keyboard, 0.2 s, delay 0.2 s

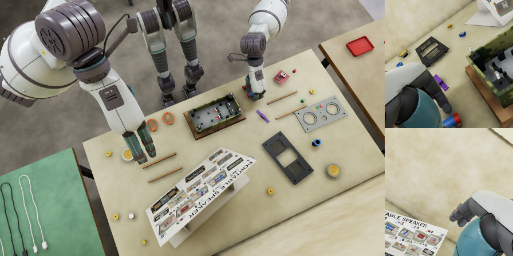R -137 599 200, 0 100 0, 42 0 -91, 119, tips 21 -13 152, 30 130 154, 6 130 155. L 262 1162 547, 0 100 0, -41 0 91, 14, tips 21 -34 153, 23 -82 155, 9 -54 93. Base. Camera 1185, -1 95 31, 100 1 0

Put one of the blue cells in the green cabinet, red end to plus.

L> x2 thumb 0 -2 0 index 0 2 0
